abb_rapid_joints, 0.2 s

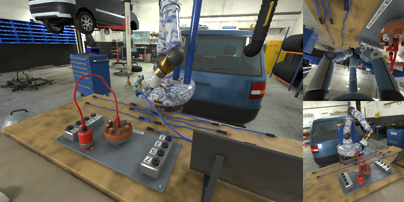R joints -18 23 9 121 -43 68 67, 401 0 197, -2 -67 -74, 98 -16 11, 9, tips 0 -10 144, 13 4 145, -13 5 145. Torso joints 584. Base. Camera 965 318 432, -84 -37 -39, -42 91 3
MoveAbsJ [-18.3,23.0,8.7,120.6,-43.1,68.0,66.9], vmax, fine, tool0;
g_MoveTo 8.8;
Set_thumb [0.0,-9.9,144.2];
Set_index [13.0,4.2,145.4];
Set_middle [-12.6,5.3,145.1];
Set_torso [584.0];
Set_base [0.0,0.0,0.0];

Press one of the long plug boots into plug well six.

MoveAbsJ [-19.1,25.0,6.7,114.8,-40.8,69.7,76.1], vmax, fine, tool0;
g_MoveTo 0.0;
Set_thumb [0.0,-8.7,143.9];
Set_index [-8.2,1.1,134.3];
Set_middle [7.0,0.7,134.2];
Set_base [0.1,0.0,0.0];
